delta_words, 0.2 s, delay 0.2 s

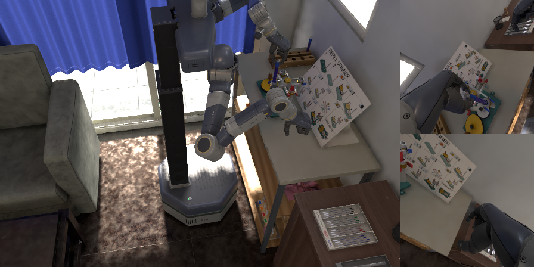R 363 1027 903, 0 100 0, 99 0 17, 33, tips 15 14 124, 15 79 125, 7 44 74, -10 40 66, -22 40 60. L 331 942 1247, 1 100 1, -93 1 36, 4, tips 15 -34 124, 16 -60 125, 6 -45 63, -10 -42 56, -22 -42 51. Base. Camera 2069, -1 75 66, 100 2 0

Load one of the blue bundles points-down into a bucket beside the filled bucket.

R right 0t500500500i500499500m500500500r500500499l500500500 L down 33 close 4t501488496i501510497m500500500r500500500l501501501 B500500500
